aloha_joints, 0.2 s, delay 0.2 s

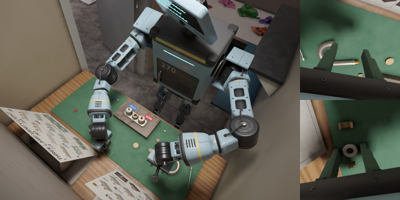R joints 77 14 -80 54 69 -78 124, 570 -136 24, 0 0 -100, -100 -10 0, 41. L joints 110 30 -118 85 99 -67 -125, 522 186 143, 0 0 -100, 4 -100 0, 50. Torso joints 498. Base. Camera 785 244 1058, -51 -29 -81, -57 82 7
[1.918, 0.515, -2.056, 1.486, 1.733, -1.162, -2.189, 0.45, 1.347, 0.250, -1.405, 0.938, 1.197, -1.358, 2.166, 0.37, 0.498, 0.000, 0.000, 0.000]

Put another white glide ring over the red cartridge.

[1.918, 0.515, -2.056, 1.485, 1.733, -1.162, -2.190, 0.45, 1.346, 0.248, -1.405, 0.934, 1.197, -1.358, 2.164, 0.20, 0.498, 0.000, 0.000, 0.000]
